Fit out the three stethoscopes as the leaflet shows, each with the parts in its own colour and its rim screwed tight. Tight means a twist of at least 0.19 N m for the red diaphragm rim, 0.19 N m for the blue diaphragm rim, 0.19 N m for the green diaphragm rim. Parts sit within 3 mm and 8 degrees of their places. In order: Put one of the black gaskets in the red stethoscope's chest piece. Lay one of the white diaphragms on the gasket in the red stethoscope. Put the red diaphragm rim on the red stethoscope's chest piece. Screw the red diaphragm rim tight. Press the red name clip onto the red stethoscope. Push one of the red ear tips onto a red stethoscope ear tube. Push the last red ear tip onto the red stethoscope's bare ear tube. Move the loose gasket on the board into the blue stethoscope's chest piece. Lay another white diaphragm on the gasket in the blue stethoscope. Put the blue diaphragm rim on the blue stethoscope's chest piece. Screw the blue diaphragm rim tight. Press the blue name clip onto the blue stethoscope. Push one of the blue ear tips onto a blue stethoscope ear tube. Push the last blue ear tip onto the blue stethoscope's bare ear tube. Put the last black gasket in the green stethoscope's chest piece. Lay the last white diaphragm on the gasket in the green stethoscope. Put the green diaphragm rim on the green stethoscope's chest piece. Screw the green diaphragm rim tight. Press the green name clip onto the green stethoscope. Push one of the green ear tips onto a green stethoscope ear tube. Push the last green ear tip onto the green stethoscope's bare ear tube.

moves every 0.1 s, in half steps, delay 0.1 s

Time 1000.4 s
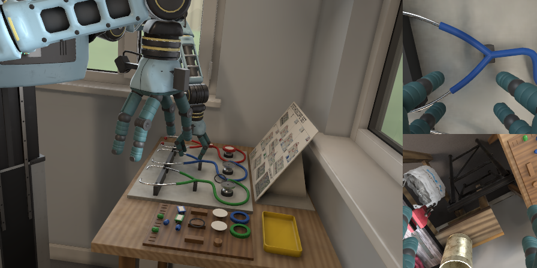C518 R489548377500600501556499583112t519434631i519566631m481566631r481434631e416513358 L507613528502599510597500476051t519534631i519467631m481466631r481534631e473495558

L625524459509506496500
L609536470509506496500
L587542481
L558536486505504497500
L531522493
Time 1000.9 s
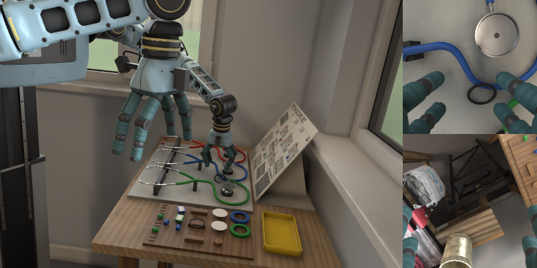C518 R489548377500600501556499583112t519434631i519566631m481566631r481434631e416513358 L529619522504599515596501472051t519534631i519467631m481466631r481534631e473526556

hold
hold
hold
L499500498
hold
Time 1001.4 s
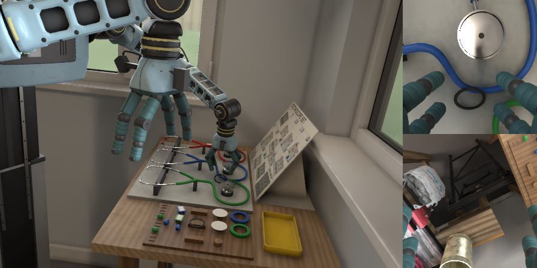C518 R488548376500600501556499583112t519434631i519566631m481566631r481434631e416513358 L532621521505599516596500471051t519534631i519467631m481466631r481534631e473532553

hold
L483502493494500502500
L464504484488500504500
L442508473477500506500
L428514467471500508500
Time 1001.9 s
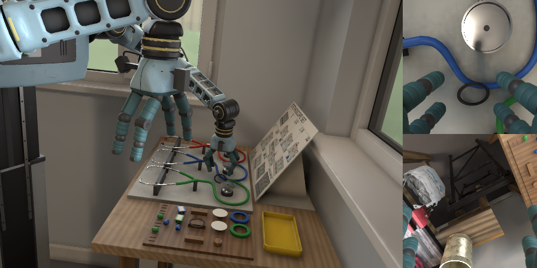C518 R489548376500600501556499583112t519434631i519566631m481566631r481434631e416513358 L530622519504599512596500471051t519534631i519467631m481466631r481534631e473531553

L439524472476500507500
L459532483
L477532492492500503500
L489528498
L490518500
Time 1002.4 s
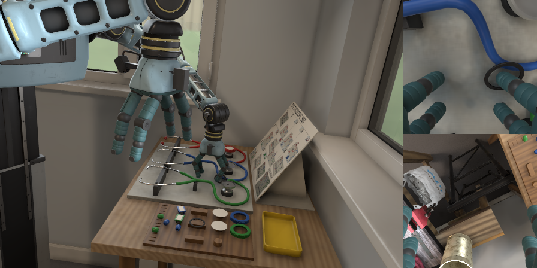C518 R489548376500600501556499583112t519434631i519566631m481566631r481434631e416513358 L521627515501600500596500471051t519534631i519467631m481466631r481534631e471528556

L490508502
L487502506
L485498510
L484498511
L484498511
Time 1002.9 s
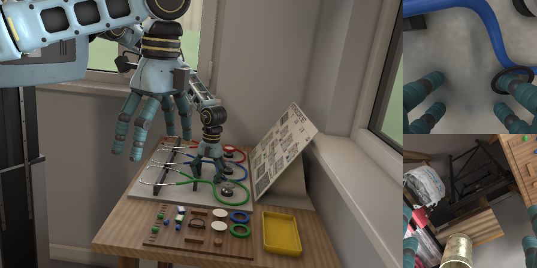C518 R489548376500600501556499583112t519434631i519566631m481566631r481434631e416513358 L519629516500600500596500471051t519534631i519467631m481466631r481534631e470529557

L489498508
hold
hold
hold
hold
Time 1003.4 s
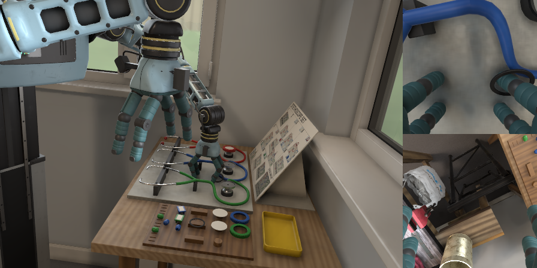C518 R489548376500600501556499583112t519434631i519566631m481566631r481434631e416513358 L518629517500600500596500471051t519534631i519467631m481466631r481534631e470527558

hold
hold
L494498502
L489500505
L486500508
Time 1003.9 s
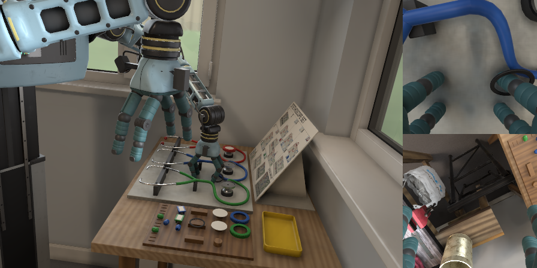C518 R489548376500600501556499583112t519434631i519566631m481566631r481434631e416513358 L517629517500600500596500471051t519534631i519467631m481466631r481534631e470527558

L485498510
hold
L492498503
L499498496
L505494489
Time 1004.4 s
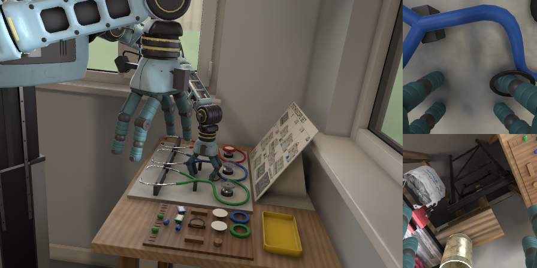C518 R489548376500600501556499583112t519434631i519566631m481566631r481434631e416513358 L516629519500600500596500471051t519534631i519467631m481466631r481534631e470524558

L508486490
L508478490
L509476491500506500500
L511476495500512500500
L515480494500522500500
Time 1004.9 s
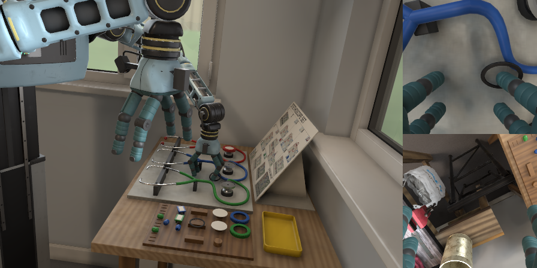C518 R489548376500600501556499583112t519434631i519566631m481566631r481434631e416513358 L518626517500600500595500470051t519534631i519467631m481466631r481534631e471524558

L521484495500528500500
L524492493500534500500
L524496493500534500500
L521500492499530498500
L517500496499524498500
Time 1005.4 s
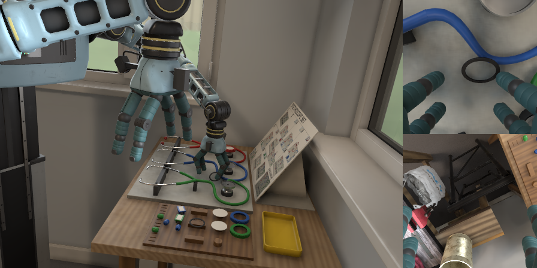C518 R489548376500600501556499583112t519434631i519566631m481566631r481434631e416513358 L522624516500600500588500452051t519534631i519467631m481466631r481534631e471526557

hold
hold
hold
hold
hold
L498506497500494500500
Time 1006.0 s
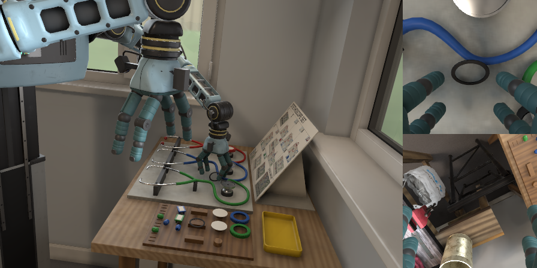C518 R489548376500600501556499583112t519434631i519566631m481566631r481434631e416513358 L524624515500600499583499445051t519534631i519467631m481466631r481534631e472528556

L498514494500490500500
L498520494500490500500
L498520497
L497514500
L497510500
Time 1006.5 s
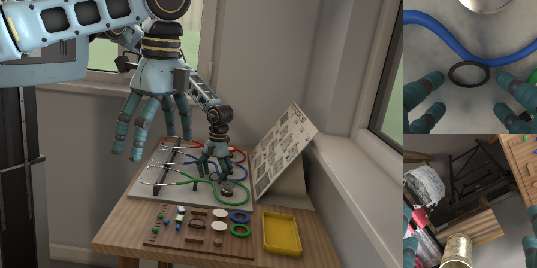C518 R489548376500600501556499583112t519434631i519566631m481566631r481434631e416513358 L524628514500600499586500449051t519534631i519467631m481466631r481534631e471531555

hold
hold
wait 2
Lt500495500i500505500m500505500r500495500
hold
Lt500495500r500495500
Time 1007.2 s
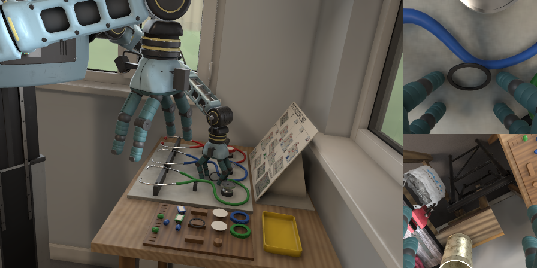C518 R489548376500600501556499583112t519434631i519566631m481566631r481434631e416513358 L524629514500600499586499449050t519533631i519467631m481467631r481533631e471532554

Lt500498500i500504500m500503500
Lt500498500i500504500m500504500r500496500
Lt500498500
Lt500497499i500504499
Lm500502499r500498499
Li500503499m500501500r500499500
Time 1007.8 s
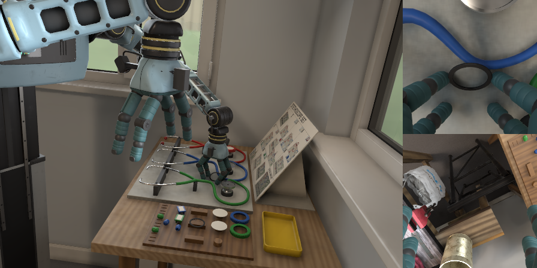C518 R489548376500600501556499583112t519434631i519566631m481566631r481434631e416513358 L524629514500600499586499449041t519529631i519472631m481473631r481527631e471532554

Lt500498500
Lm500499500r500501500
Lt500499500
Li500502500
Lm500499500r500501500
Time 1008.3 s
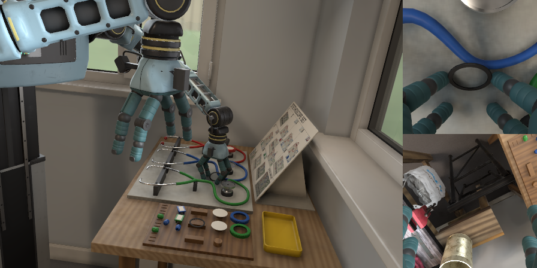C518 R489548376500600501556499583112t519434631i519566631m481566631r481434631e416513358 L524629514500600499586499449040t519528631i519472631m481474631r481526631e471532554

L497494500
L496492498t500498500i500504499m500501500r500499500
L496488498t500497500m500502500r500498500
L496488498
Lm500501500r500499500
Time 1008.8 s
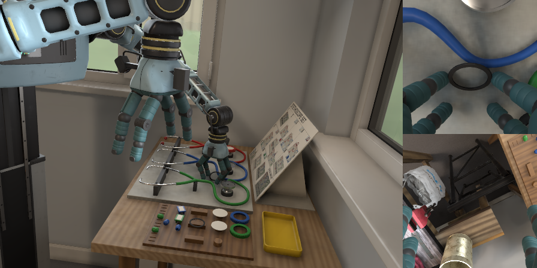C518 R489548376500600501556499583112t519434631i519566631m481566631r481434631e416513358 L524628514500600499586499449040t519528631i519472631m481474631r481526631e471532555

Lt500498500i500503500
Lm500499500r500501500
Lt500499500i500502500
Lm500498500r500502500
hold
L498490501
L501476502
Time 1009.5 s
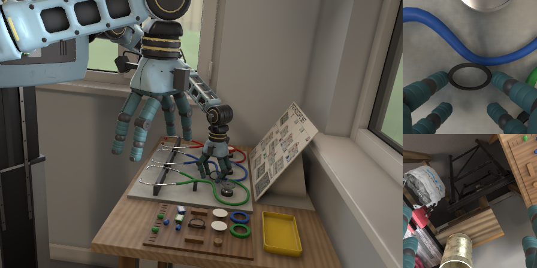C518 R489548376500600501556499583112t519434631i519566631m481566631r481434631e416513358 L524627514500600499586499449041t519528631i519471631m481473631r481527631e471531555

L506460508
L511448516
L522450531
L532462546
L543476558
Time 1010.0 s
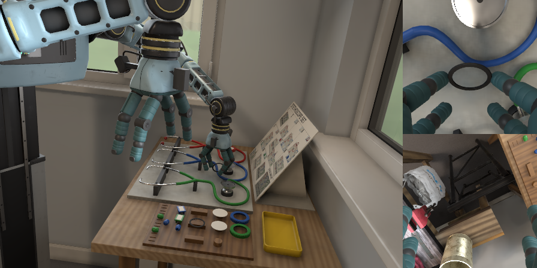C518 R489548376500600501556499583112t519434631i519566631m481566631r481434631e416513358 L527620517500600499586499449041t519528631i519471631m481473631r481527631e472525557

L548488564
L544496562
L534502552
L522504536
L512504521
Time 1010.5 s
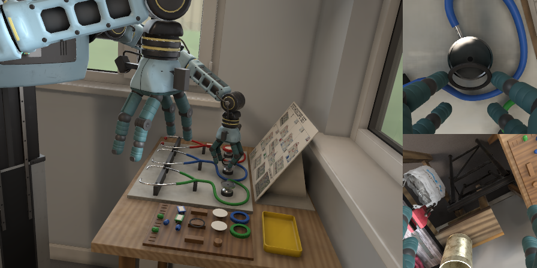C518 R489548377500600501556499583112t519434631i519566631m481566631r481434631e416513358 L535618528500600499586500449041t519528631i519471631m481473631r481527631e473525556

hold
hold
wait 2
L494500499
hold
L493502500
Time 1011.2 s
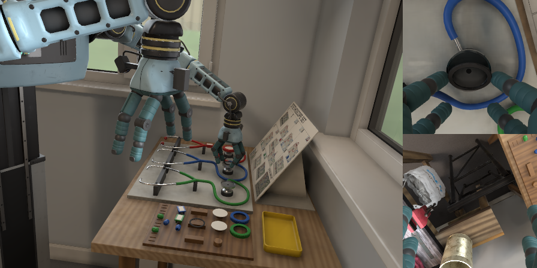C518 R489548376500600501556499583112t519434631i519566631m481566631r481434631e416513358 L537619530500600499586499449041t519528631i519471631m481473631r481527631e473526556

L494504499
hold
hold
hold
hold
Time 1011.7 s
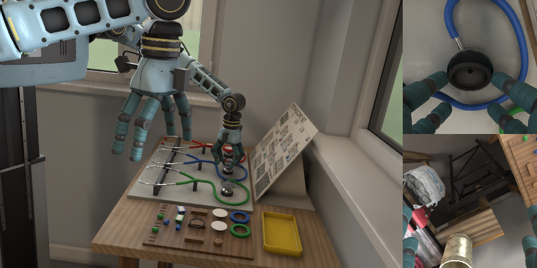C518 R489548376500600501556499583112t519434631i519566631m481566631r481434631e416513358 L536620530500600499586499449041t519528631i519471631m481473631r481527631e473526556

hold
L496498501
hold
hold
hold
L500498500
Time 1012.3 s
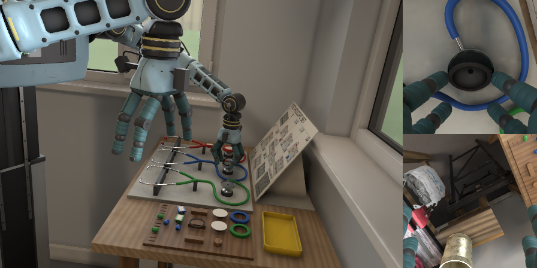C518 R489548376500600501556499583112t519434631i519566631m481566631r481434631e416513358 L536620530500600499586499449041t519528631i519471631m481473631r481527631e473526556

hold
hold
hold
hold
Li500501499
Lt500499500i500501500
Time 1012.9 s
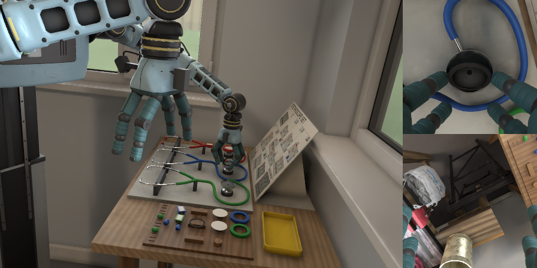C518 R489548376500600501556499583112t519434631i519566631m481566631r481434631e416513358 L537620530500600499586499449041t519528631i519471631m481473631r481527631e473527555

Lt500501500i500499500m500499500r500501500
Lt500504500i500497500m500496500r500504500
Lt500506500i500495500m500494500r500506500
Lt500506500i500495500m500494500r500506500
hold
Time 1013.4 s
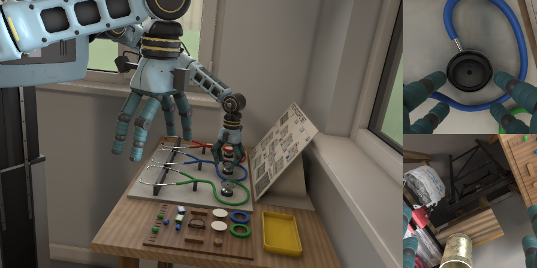C518 R489548376500600501556499583112t519434631i519566631m481566631r481434631e416513358 L537620530500600499586499449049t519533631i519468631m481469631r481531631e473527555

L497498500
hold
Lm500499501r500501501
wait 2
L495482493500508500500t500497500i500504500m500504500r500496500
L494468485500516500500
L490456468502528499500
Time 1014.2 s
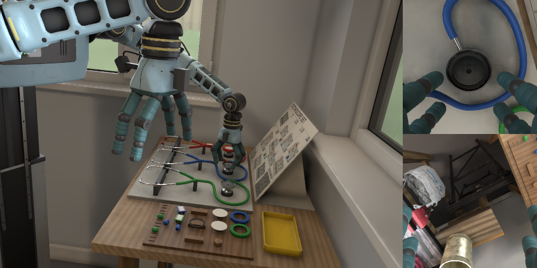C518 R489548376500600501556499583112t519434631i519566631m481566631r481434631e416513358 L537619530500600499585499447051t519534631i519467631m481467631r481533631e473527555

L486456449502538499500t499500500i500499500m500499500r500501500
L484466428502544496500
L484478414502548496500
L481486406502548496500i500499500
L480490402502550496500t501500500
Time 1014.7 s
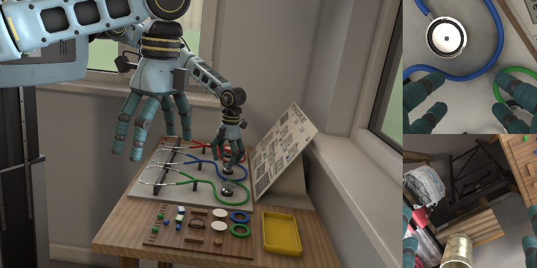C518 R488548376500600501556499583112t519434631i519566631m481566631r481434631e416513358 L534612518502600501568499427050t518533631i519467631m481467631r481533631e474524556

L479490400504550495500
L479490400504550495500
L479494397504548495500
L484500394501548494500
L493510385501548494500
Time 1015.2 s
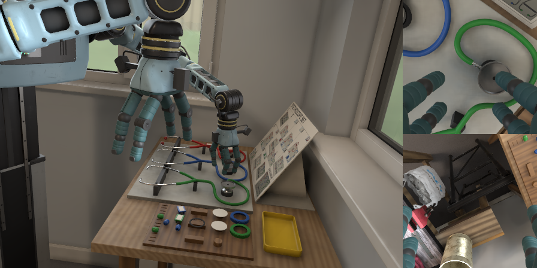C518 R489548376500600501556499583112t519434631i519566631m481566631r481434631e416513358 L531611499505600502540500408050t519533631i519467631m481467631r481533631e476531551

L502518377501548494500
L509524367501548494500
L516530362501548494500
L513542369499546496500
L508552379499542496500
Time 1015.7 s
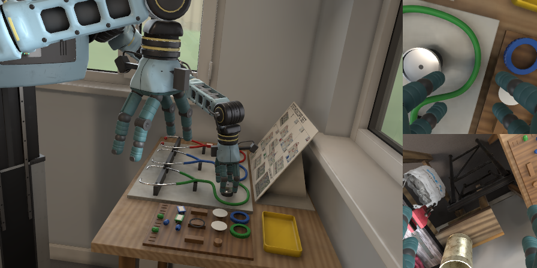C518 R489548376500600501556499583112t519434631i519566631m481566631r481434631e416513358 L532616474508600501509500400050t519533631i519467631m481467631r481533631e480543535

L501556407499532496500
L496552435499522496500
L495536465
L494520485
L497508495499502498500
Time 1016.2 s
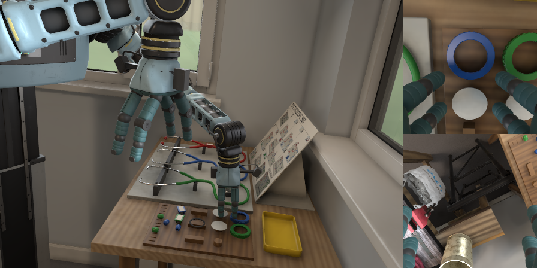C518 R489548376500600501556499583112t519434631i519566631m481566631r481434631e416513358 L533625458510600499491500400050t519533631i519467631m481467631r481533631e482550519

L497502500
hold
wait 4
L497498502
hold
hold
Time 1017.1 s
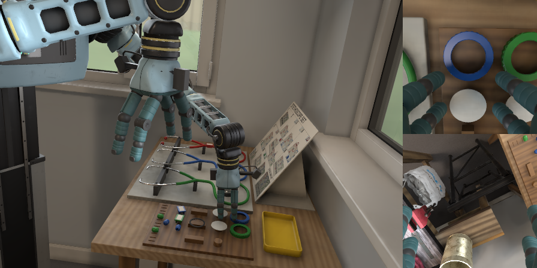C518 R489548376500600501556499583112t519434631i519566631m481566631r481434631e416513358 L533626458510599499490500400050t519533631i519467631m481467631r481533631e482550519

hold
L497504502
L497510502
L497512502
L496510501
L497506500
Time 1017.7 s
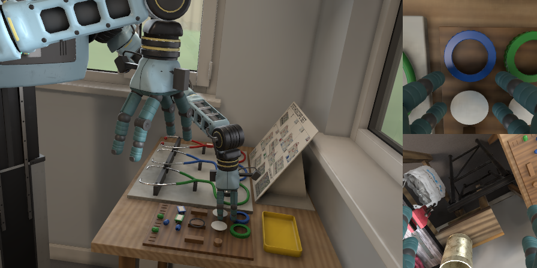C518 R489548376500600501556499583112t519434631i519566631m481566631r481434631e416513358 L533628459510599498490500400050t519533631i519467631m481467631r481533631e482550519

hold
L498500501
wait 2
L497500502t500498500i500503500m500503500r500497500
Lt500497499i500504499m500504499r500496499
Lt500498500i500502500m500502500r500498500
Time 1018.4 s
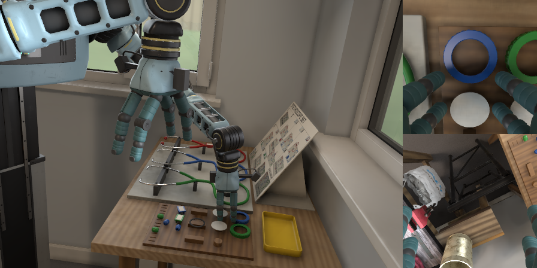C518 R489548376500600501556499583112t519434631i519566631m481566631r481434631e416513358 L533629459510599499490500400048t519532631i519468631m481468631r481532631e482551519

Lt500497499i500504499m500504499r500496499
Lt500499500i500502500m500502500r500498500
Lt500498500i500504500m500504500r500496500
Li500502500m500502500r500498500
Li500502500m500503500r500497500
Li500499500m500501500r500499500
L497496500
L497492500
L498488501
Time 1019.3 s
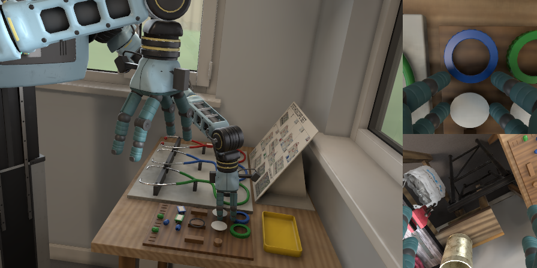C518 R489548376500600501556499583112t519434631i519566631m481566631r481434631e416513358 L532629459510599499490500400040t519529631i519473631m481471631r481529631e481551519

L498484501
L498482501
L497480500m500502500
Lr500498500
L497490500
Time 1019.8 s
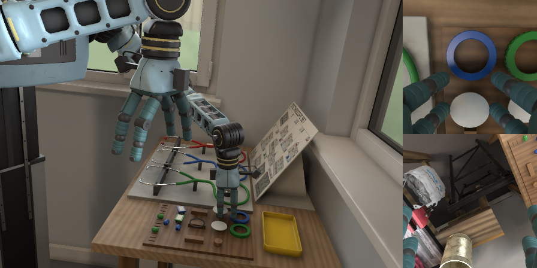C518 R489548376500600501556499583112t519434631i519566631m481566631r481434631e416513358 L533626459510599498490499400040t519529631i519472631m481471631r481529631e482550520

hold
hold
hold
L499480513500500497500
L501460529499500496500
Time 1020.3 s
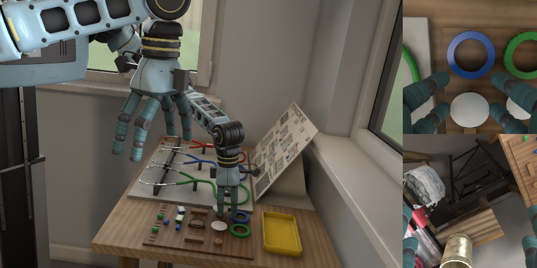C518 R489548376500600501556499583112t519434631i519566631m481566631r481434631e416513358 L533625459510599499490500400040t519529631i519472631m481471631r481529631e482550520

L504438551499500491500m500503499r500497499
L506428571499500488500
L508434595500500486500e485454591
L509450614500500486500m500503500r500497500
L511468624499500484500
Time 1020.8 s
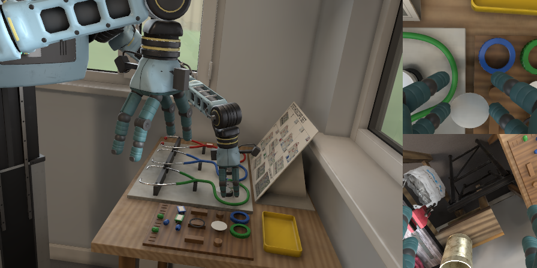C518 R489548376500600501556499583112t519434631i519566631m481566631r481434631e416513358 L534614471517598498490499400040t519529631i519472631m481472631r481528631e481544532

L511480631499500484500
L511484631500500483500
L509488631499500481500
L509492631499500478500
L507498632499500474500
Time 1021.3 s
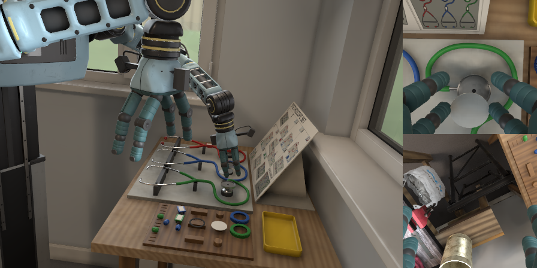C518 R489548377500600501556499583112t519434631i519566631m481566631r481434631e416513358 L538610497529596497490500400040t519528631i519472631m481472631r481528631e476529552

L507500632498500472500
L507502629498502472500
L508512626499502474500
L509522621498502477500r500497499
L507530600499500481500m500503499
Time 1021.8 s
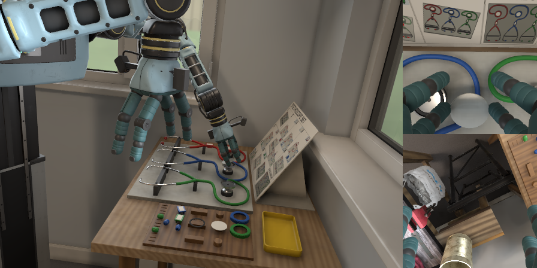C518 R488548376500600501556499583112t519434631i519566631m481566631r481434631e416513358 L541611522546589495490500400040t519528631i519472631m481472631r481528631e473508560

L502530577499500488500
L501522546500500493500
hold
hold
hold
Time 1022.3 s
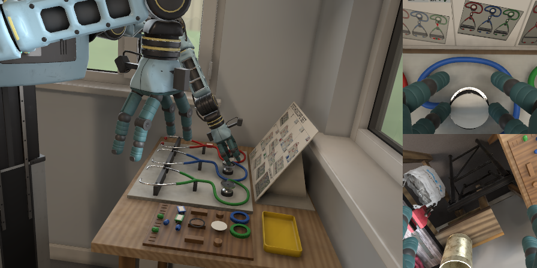C518 R489548377500600501556499583112t519434631i519566631m481566631r481434631e416513358 L543616534552585494490500401040t519528631i519472631m481472631r481528631e472506560

hold
hold
L497500500
L498502501
L498504501
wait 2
